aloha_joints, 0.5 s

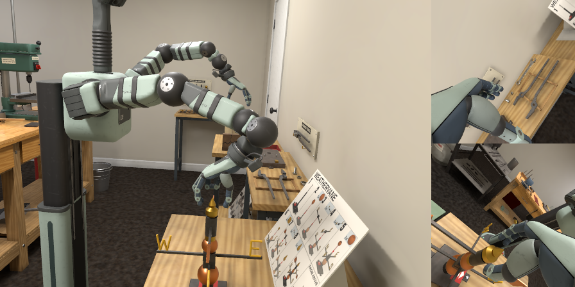R joints 107 14 -25 42 38 -106 122, 478 -451 263, -1 1 -100, -99 16 1, 48, tips 13 9 104, 20 70 105, 5 70 105, -9 34 55. L joints 150 52 42 94 56 -17 -58, 542 332 414, -1 0 -100, -98 17 1, 81, tips 13 10 103, 18 -89 104, 3 -89 105, -11 -90 102. Torso joints 823. Base. Camera 496 -1206 582, -3 97 -23, 100 4 5
[2.625, 0.912, 0.729, 1.649, 0.984, -0.292, -1.011, 1.00, 0.013, 0.010, 0.103, 0.018, -0.089, 0.104, 0.003, -0.089, 0.105, -0.011, -0.090, 0.102, 1.860, 0.240, -0.435, 0.732, 0.658, -1.845, 2.134, 0.59, 0.013, 0.009, 0.104, 0.020, 0.070, 0.105, 0.005, 0.070, 0.105, -0.009, 0.034, 0.055, 0.823, 0.000, 0.000, 0.000]

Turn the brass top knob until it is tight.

[2.625, 0.912, 0.729, 1.649, 0.984, -0.291, -1.010, 1.00, 0.013, 0.010, 0.103, 0.018, -0.089, 0.104, 0.003, -0.089, 0.105, -0.011, -0.090, 0.102, 2.202, 0.033, -0.317, 1.262, 0.746, -1.590, 2.011, 0.92, 0.012, -0.004, 0.104, 0.020, 0.083, 0.105, 0.005, 0.083, 0.105, -0.009, 0.034, 0.055, 0.823, 0.000, 0.000, 0.000]
